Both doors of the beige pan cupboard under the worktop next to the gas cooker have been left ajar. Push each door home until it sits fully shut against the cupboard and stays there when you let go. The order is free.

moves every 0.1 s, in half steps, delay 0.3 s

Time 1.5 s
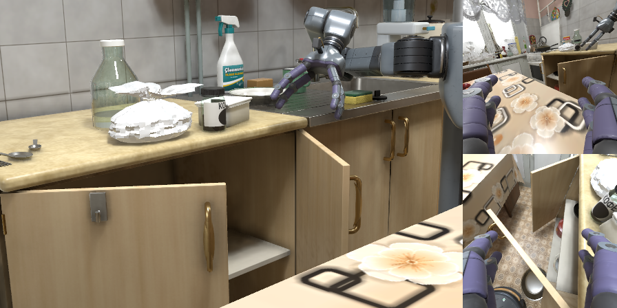C513 R549560654457573447417491555151t522413676i522587676m478587676r478413676e596546788 L691569567401507492494517598151t522588676i522412676m478412676r478588676e801604663

hold
R510502490501500498500
R524504473505498496500
R537508460506496495500
R546512454507494493500
R555516451507492490500e431480452
R562522449508490489500
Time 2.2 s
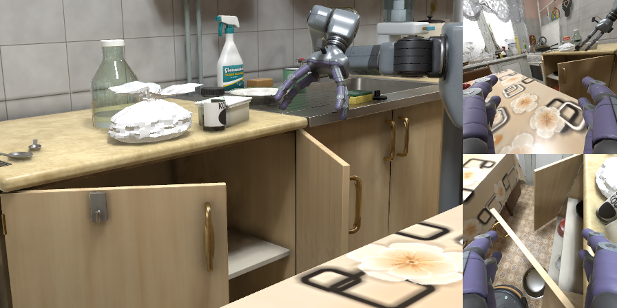C513 R553561650459575448416492554151t522413676i522587676m478587676r478413676e592544786 L691569567401507492493517598151t522588676i522412676m478412676r478588676e801604663

R565528448507490490500
R570532452509490491500
R573534454509488491500e437484430
R573538457507488490500e444490424
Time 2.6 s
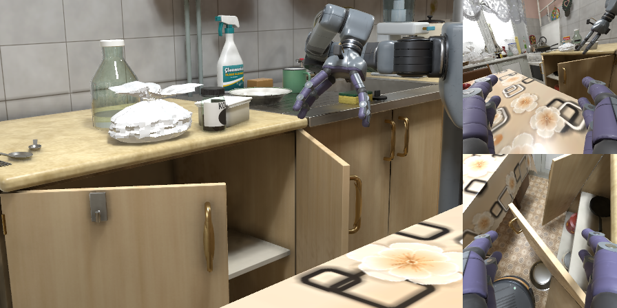C513 R566565639468581450413495548151t522413676i522587676m478587676r478413676e576538776 L691569567401507492493517598151t522588676i522412676m478412676r478588676e801604663

R571546460507490490500e449494428
R567550465507490490500
R560556469507490493500
R550558472506490495500
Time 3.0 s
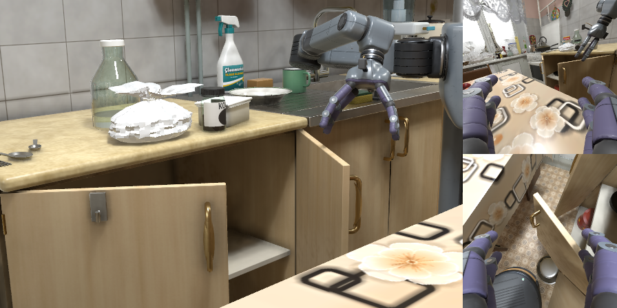C513 R582574629477586454409498541151t522413676i522587676m478587676r478413676e563534761 L691569567401507492493517598151t522588676i522412676m478412676r478588676e801604663

R535562476505492496500
R519562477505494496500
R505558479506494499500
R494552481504496501500
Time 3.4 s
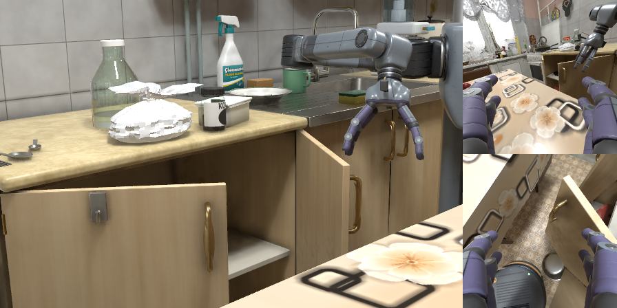C513 R595587623484589457406500535151t522413676i522587676m478587676r478413676e554533745 L691569567401507492493517598151t522588676i522412676m478412676r478588676e801604663

R485540484503498502500
R477528488502498504500
R471518492502498507500
R469512492502500507500
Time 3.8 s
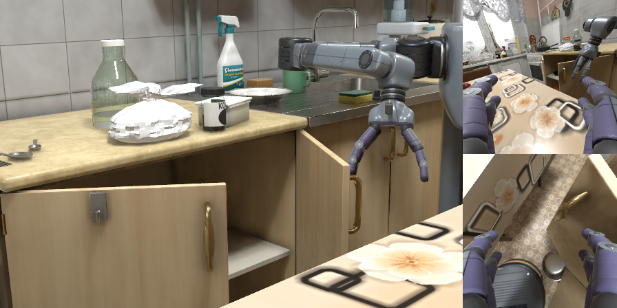C513 R595599618486591461405499531151t522413676i522587676m478587676r478413676e550533736 L691569567401507492493517598151t522588676i522412676m478412676r478588676e801604663

R464510491502502507500
R453510493504502508500
R440510494504502508500
R432510495504502508500
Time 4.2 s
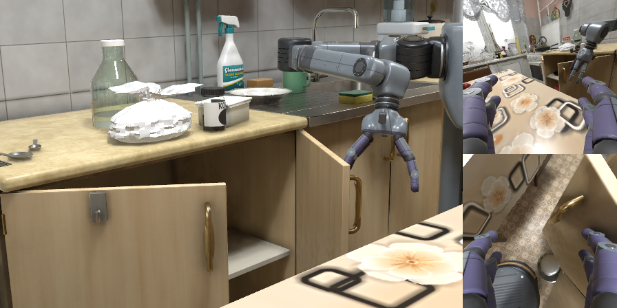C513 R589603616482591462405494531151t522413676i522586676m478587676r478413676e550533734 L691569567401507492493517598151t522588676i522412676m478412676r478588676e801604663

R424508496503502510500
R418508500505504511500e502504511
R413508504506506509500
R415508505504506508500
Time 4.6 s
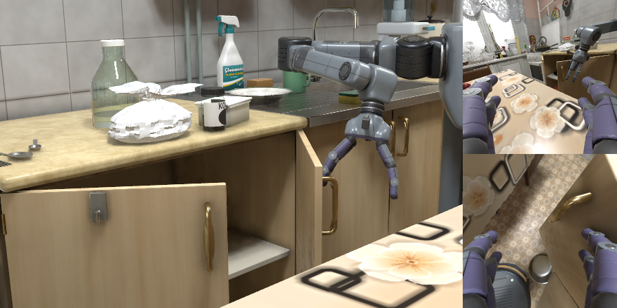C513 R575606615476591466406487532151t522413676i522587676m478587676r478413676e550533734 L691569567401507492493517598151t522588676i522412676m478412676r478588676e801604663

R417510512506506509500
R419508516506506509500
R421506520506506509500
R425506522506506509500
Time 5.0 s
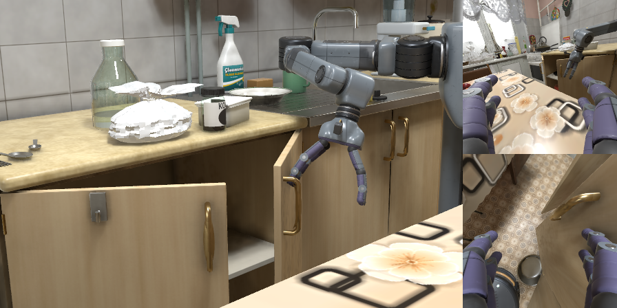C513 R556608616469590470408480535151t522413676i522587676m478587676r478413676e551533737 L691569567401507492493517598151t522588676i522412676m478412676r478588676e801604663

R428508524507506507500
R430508528507506507500e505500514
R432508532507506507500e505504516
R433506535507506507500
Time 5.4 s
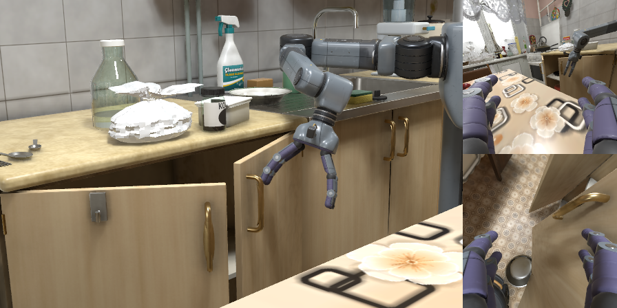C513 R538609620462589476411472538151t522413676i522587676m478587676r478413676e552532740 L691569567401507492493517598151t522588676i522412676m478412676r478588676e801604663

R438506534506506505500
R448508531506504505500
R460506525506504505500
R468504521506504505500
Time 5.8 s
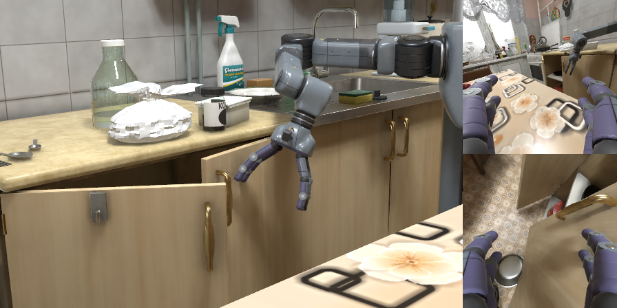C513 R523611628457589483415466540151t522413676i522587676m478587676r478413676e553532743 L691569567401507492493517598151t522588676i522412676m478412676r478588676e801603663

R473504520506504505500
R477506518506504505500
R482504514506502502500
R486504512504502501500
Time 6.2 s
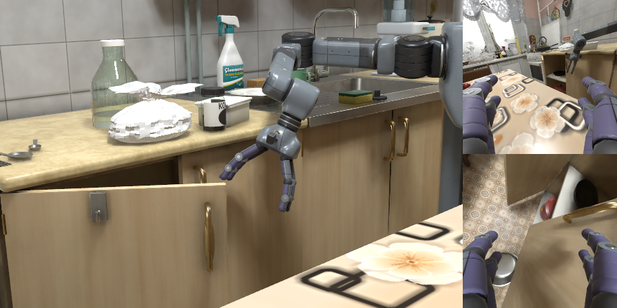C513 R514612634454588488417462540151t522413676i522587676m478587676r478413676e554531744 L691569567401507492493517598151t522588676i522412676m478412676r478588676e801603663

R486504512503502502500
R486506512503502502500m500505498
R487506511m500509497
Rm500512496
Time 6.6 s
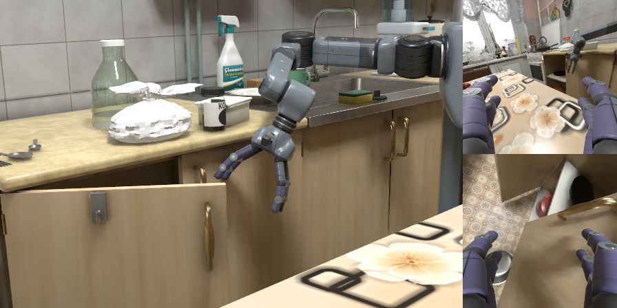C513 R511613636452587493418458540151t522413676i522587676m478582678r478413676e553530744 L692569567401507492493517598151t522588676i522412676m478412676r478588676e801603664

R490506510m500514496
R490506510500502497500m500516495
Rm500518494
R492502494500502497500m500520492
R490492470501498498500m500522491
R489480440503494500500m500523491
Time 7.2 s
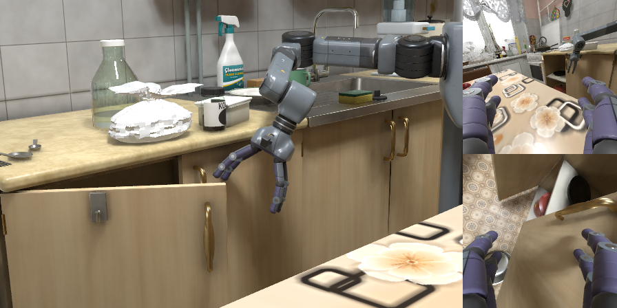C513 R510613637450587494419456539151t522413676i522587676m478578679r478413676e553530743 L692569567401507492493517598151t522588676i522412676m478412676r478588676e801603663

R490472421502492501500m500518492
R491468410503490502500m500503499
R490464401504488505500m500490504
R489464396504486505500m500487506
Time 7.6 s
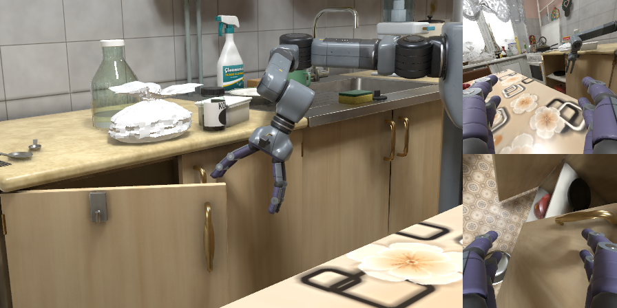C513 R508611631451587495418456537151t522413676i522587676m478594673r478413676e551532737 L691569567401507492494517598151t522588676i522412676m478412676r478588676e801604663

R487464399504486505500
R486462401502486507500m500495502
R484462399504486508500
R485466398504486508500e505506408
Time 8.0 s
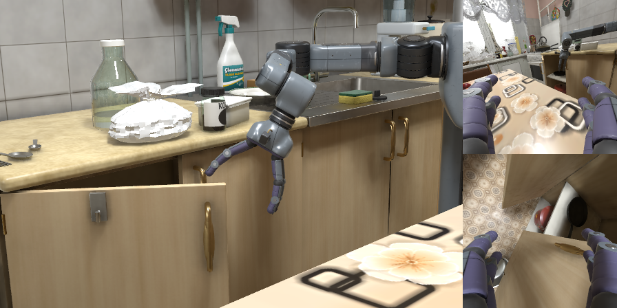C513 R506604609449586493416453528151t522412676i522587676m478593674r478413676e547536719 L691569567401507492493517598151t522588676i522412676m478412676r478588676e801603664

R486466396503488510500e512498405
R488468397503488510500
R490472399503486510500
R492478403503486510500
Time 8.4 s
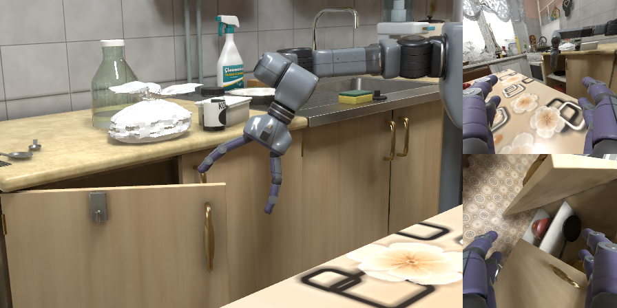C513 R502596587447584491416449518151t522413676i522587676m478588676r478413676e547539698 L691569567401507492493517598151t522588676i522412676m478412676r478588676e801604663

R494484406503488510500
R495496412503490510500
R496508420503492510500
R495522435504494508500
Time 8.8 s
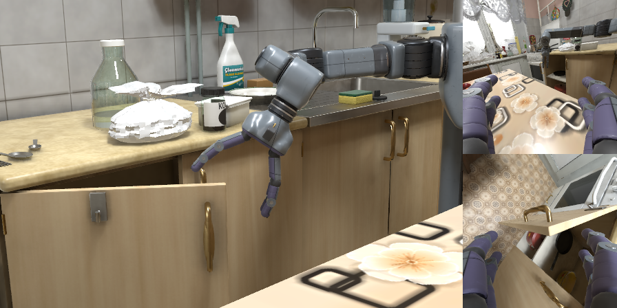C513 R500590564443581489418444508151t522412676i522587676m478588676r478413676e552539677 L691569567401507492493517598151t522588676i522412676m478412676r478588676e801604663

R495538449502496507500
R494550464504498505500
R494556478504500505500
R494554491503502502500
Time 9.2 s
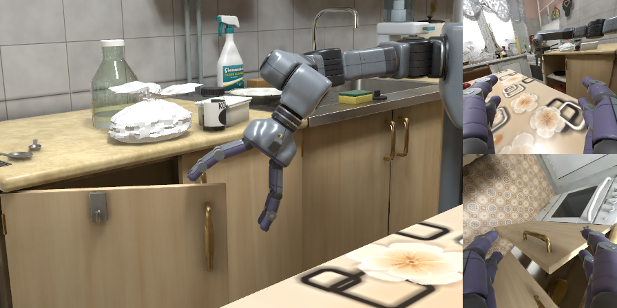C513 R499591547440579489421439501151t522412676i522587676m478588676r478413676e563538658 L691569567401507492493517598151t522588676i522412676m478412676r478588676e801604663

R493550502502506501500
R495534511502508501500
R495514516503510500500
R492500524501512498500
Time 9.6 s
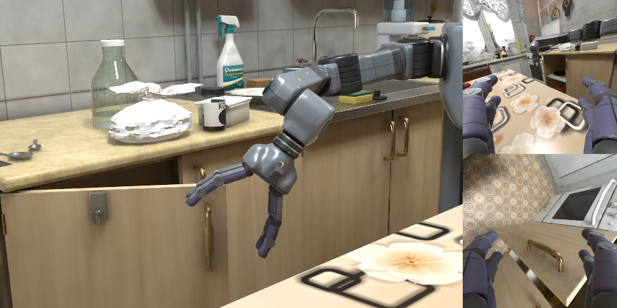C513 R498603541438578492422438499151t522412676i522587676m478588676r478413676e571541648 L691569567401507492493517598151t522588676i522412676m478412676r478588676e801604663

R491498526500514497500
R485500531498514496500
R480500537496514495500
R474504550495516494500
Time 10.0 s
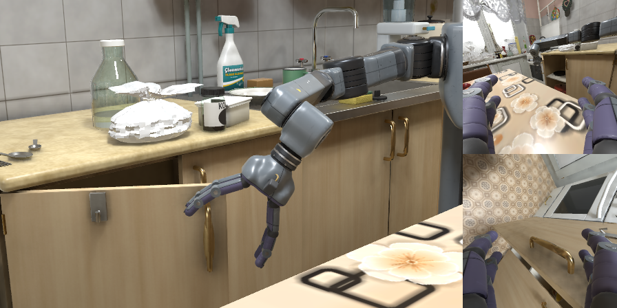C513 R497607545438578498422438504151t522412676i522587676m478588676r478413676e573543646 L691569567401507492493517598151t522588676i522412676m478412676r478588676e801604663

R469504556495518494500
R464506563495518494500
R462506566495518494500
R459504569494516495500
